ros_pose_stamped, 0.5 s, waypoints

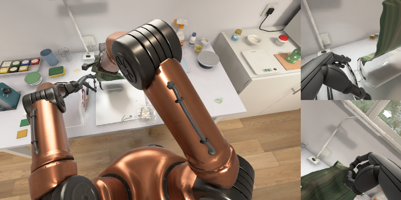R 616 125 1056, 43 22 -88, 90 -5 43, 0, tips 16 35 89, 17 46 91, 5 38 53, -8 36 47. L 648 237 818, 7 -67 -74, -99 5 -15, 81, tips 13 10 103, 18 -89 104, 3 -90 105, -11 -90 102. Camera 47 -10 1559, 50 -8 -86, -16 -99 0
right_pose: {position: {x: 0.6158, y: 0.1249, z: 1.0559}, orientation: {x: 0.685, y: 0.685, z: 0.238, w: 0.077}}
right_gripper: {position: 0.0000}
right_thumb: {thumb_x: 0.0160, thumb_y: 0.0349, thumb_z: 0.0886}
right_index: {index_x: 0.0172, index_y: 0.0461, index_z: 0.0911}
right_middle: {middle_x: 0.0053, middle_y: 0.0377, middle_z: 0.0528}
right_ring: {ring_x: -0.0083, ring_y: 0.0358, ring_z: 0.0473}
left_pose: {position: {x: 0.6482, y: 0.2372, z: 0.8178}, orientation: {x: 0.621, y: -0.694, z: 0.295, w: 0.212}}
left_gripper: {position: 0.0806}
left_thumb: {thumb_x: 0.0126, thumb_y: 0.0104, thumb_z: 0.1033}
left_index: {index_x: 0.0177, index_y: -0.0890, index_z: 0.1043}
left_middle: {middle_x: 0.0034, middle_y: -0.0901, middle_z: 0.1052}
left_ring: {ring_x: -0.0106, ring_y: -0.0901, ring_z: 0.1021}

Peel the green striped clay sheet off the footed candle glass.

right_pose: {position: {x: 0.6510, y: 0.1249, z: 1.1155}, orientation: {x: 0.682, y: 0.685, z: 0.242, w: 0.084}}
right_gripper: {position: 0.0003}
right_thumb: {thumb_x: 0.0163, thumb_y: 0.0424, thumb_z: 0.0848}
right_index: {index_x: 0.0175, index_y: 0.0361, index_z: 0.0847}
right_middle: {middle_x: 0.0052, middle_y: 0.0369, middle_z: 0.0533}
right_ring: {ring_x: -0.0082, ring_y: 0.0350, ring_z: 0.0479}
left_pose: {position: {x: 0.6483, y: 0.2369, z: 0.8177}, orientation: {x: 0.621, y: -0.694, z: 0.295, w: 0.212}}
left_thumb: {thumb_x: 0.0126, thumb_y: 0.0103, thumb_z: 0.1033}
left_middle: {middle_x: 0.0034, middle_y: -0.0895, middle_z: 0.1053}
